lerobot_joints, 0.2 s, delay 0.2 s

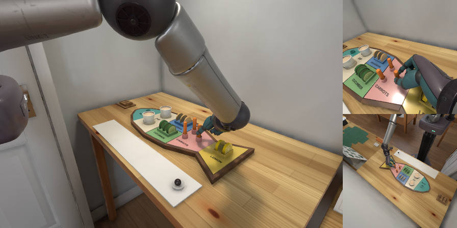R joints 44 86 34 61 28 44 -62, 639 -80 67, -17 64 -75, 97 26 1, 3, tips 16 33 125, 16 59 126, 6 44 68, -10 41 61, -21 40 54. Torso joints 873. Base. Camera 165 -492 413, 57 71 -40, 77 -64 -2
{"j1.pos": 44.3, "j2.pos": 85.9, "j3.pos": 34.3, "j4.pos": 61.0, "j5.pos": 28.0, "j6.pos": 44.0, "j7.pos": -62.1, "grip.pos": 4, "thumb_x.pos": 15.6, "thumb_y.pos": 33.2, "thumb_z.pos": 124.8, "index_x.pos": 15.6, "index_y.pos": 59.2, "index_z.pos": 126.3, "middle_x.pos": 6.2, "middle_y.pos": 44.1, "middle_z.pos": 67.7, "ring_x.pos": -10.2, "ring_y.pos": 40.7, "ring_z.pos": 60.6, "little_x.pos": -21.4, "little_y.pos": 40.3, "little_z.pos": 54.5, "t1.pos": 872.6, "forward.pos": 0.0, "left.pos": 0.0, "turn_left.pos": 0.0}

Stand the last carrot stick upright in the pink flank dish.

{"j1.pos": 44.7, "j2.pos": 84.6, "j3.pos": 34.4, "j4.pos": 62.1, "j5.pos": 28.0, "j6.pos": 43.9, "j7.pos": -61.7, "grip.pos": 21, "thumb_x.pos": 15.2, "thumb_y.pos": 21.4, "thumb_z.pos": 123.9, "index_x.pos": 14.7, "index_y.pos": 72.1, "index_z.pos": 125.3, "middle_x.pos": 6.2, "middle_y.pos": 44.1, "middle_z.pos": 69.7, "ring_x.pos": -10.2, "ring_y.pos": 40.7, "ring_z.pos": 62.1, "little_x.pos": -21.4, "little_y.pos": 39.8, "little_z.pos": 56.0, "t1.pos": 872.7, "forward.pos": 0.0, "left.pos": 0.0, "turn_left.pos": 0.0}
